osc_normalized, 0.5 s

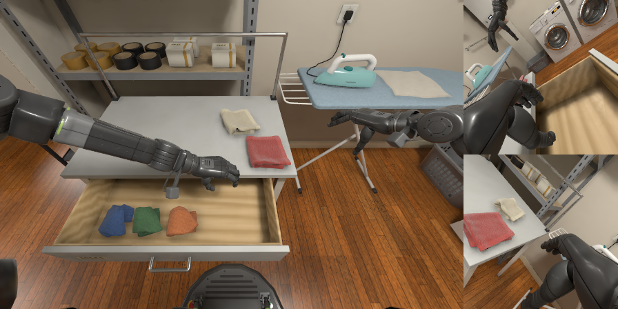R 495 -357 974, 22 12 -97, 86 46 25, 96, tips 16 -12 123, 21 104 125, 4 106 125, -13 107 121, -28 104 103. L 388 26 857, 3 -23 -97, -13 96 -24, 60, tips 15 -9 124, 21 -84 125, 4 -85 125, -12 -85 122, -27 -86 109. Base. Head 0 49. Camera 87 -2 1386, 63 0 -77, 0 -100 0

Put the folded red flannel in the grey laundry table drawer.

[0.000, 0.000, 0.000, 0.000, 0.000, 0.000, -1.00, 0.000, 0.000, 0.000, 0.000, 0.000, 0.000, 0.000, 0.000, 0.000, 0.000, 0.000, 0.000, 0.000, 0.000, 0.000, 0.138, -0.101, 0.150, 0.015, 0.001, -0.018, 0.12, 0.000, -0.024, 0.001, 0.000, 0.030, 0.001, 0.000, 0.037, 0.001, 0.000, 0.047, 0.000, 0.000, 0.044, 0.001, 0.000, 0.000, 0.000, 0.000, 0.000]
